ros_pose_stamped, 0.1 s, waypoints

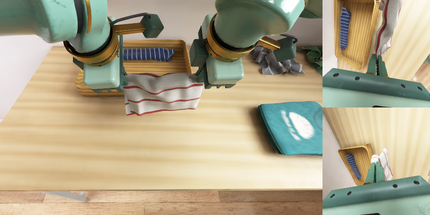R 460 -91 989, 40 5 -92, -92 -6 -40, 3. L 452 87 988, 40 -5 -91, -91 -6 -40, 4. Base. Head 0 54. Camera 195 0 1238, 58 0 -81, 0 -100 0
right_pose: {position: {x: 0.4602, y: -0.0912, z: 0.9887}, orientation: {x: -0.715, y: 0.669, z: -0.131, w: 0.156}}
right_gripper: {position: 0.0025}
left_pose: {position: {x: 0.4523, y: 0.0867, z: 0.9885}, orientation: {x: -0.709, y: 0.674, z: -0.167, w: 0.123}}
left_gripper: {position: 0.0042}
base: {forward: 0.0000, left: 0.0000, turn_left: 0.000}
head: {pan: 0.000, tilt: 0.949}

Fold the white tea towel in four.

right_pose: {position: {x: 0.5007, y: -0.0903, z: 0.9893}, orientation: {x: -0.717, y: 0.667, z: -0.130, w: 0.155}}
right_gripper: {position: 0.0000}
left_pose: {position: {x: 0.4933, y: 0.0919, z: 0.9887}, orientation: {x: -0.711, y: 0.672, z: -0.169, w: 0.122}}
left_gripper: {position: 0.0057}
base: {forward: -0.0001, left: 0.0006, turn_left: 0.000}
